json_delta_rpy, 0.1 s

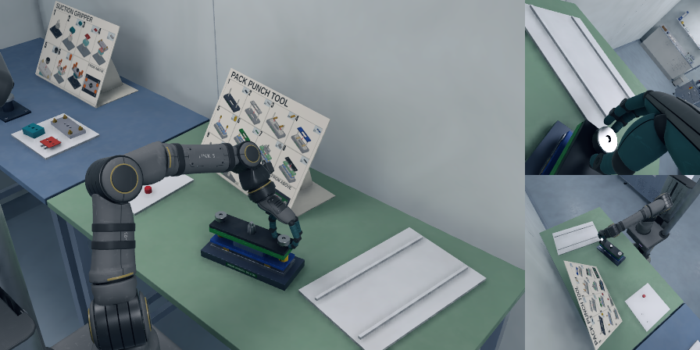R 488 -30 109, 1 0 -100, 7 -100 0, 38, tips 11 14 104, 21 64 105, 5 64 106. Base. Camera -319 -734 1013, 60 57 -56, 69 -73 -1

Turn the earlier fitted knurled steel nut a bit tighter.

{"arm": {"position": {"x": -0.1, "y": -0.3, "z": 0.3}, "rotation": {"roll": 0.0, "pitch": 0.0, "yaw": 7.7}, "grip": 0.46}}
